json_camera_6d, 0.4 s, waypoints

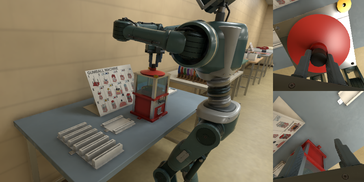R 144 -229 1335, -7 95 32, 93 -5 36, 66. L 105 -160 1091, -6 95 31, 94 -5 33, 31. Base. Camera 1255, 6 -94 -33
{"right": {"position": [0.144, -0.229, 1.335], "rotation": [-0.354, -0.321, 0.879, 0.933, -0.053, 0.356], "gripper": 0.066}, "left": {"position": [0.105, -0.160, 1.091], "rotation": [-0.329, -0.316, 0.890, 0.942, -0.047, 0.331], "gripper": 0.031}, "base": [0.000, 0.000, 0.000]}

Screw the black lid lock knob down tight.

{"right": {"position": [0.144, -0.228, 1.336], "rotation": [-0.346, -0.333, 0.877, 0.936, -0.052, 0.349], "gripper": 0.066}, "left": {"position": [0.104, -0.160, 1.092], "rotation": [0.398, -0.273, 0.876, 0.915, 0.186, -0.358], "gripper": 0.001}, "base": [-0.001, 0.000, 0.000]}
